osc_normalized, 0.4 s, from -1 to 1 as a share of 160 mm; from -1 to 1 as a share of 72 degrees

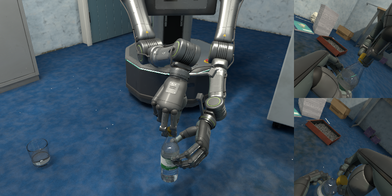R 783 -121 277, 0 0 -100, 86 -51 1, 21, tips 13 34 147, 29 70 149, 7 76 150, -12 51 67, -26 50 61. L 779 -115 177, 16 -89 -42, -98 -17 -1, 49, tips 17 -24 148, 25 -90 149, 5 -91 148, -15 -86 144, -32 -90 130. Camera 1418 -242 772, -86 5 -51, 6 100 0

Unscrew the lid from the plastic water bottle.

[-0.002, 0.003, 0.002, -0.001, 0.003, 0.516, 0.90, 0.002, -0.023, 0.010, 0.000, 0.000, 0.000, 0.002, 0.018, 0.005, 0.000, 0.000, 0.000, 0.000, 0.000, 0.000, 0.000, 0.000, 0.000, 0.000, 0.000, 0.000, 0.40, 0.006, -0.004, 0.000, 0.000, 0.000, 0.000, 0.000, 0.000, 0.000, 0.000, 0.000, 0.000, 0.000, 0.000, 0.000]
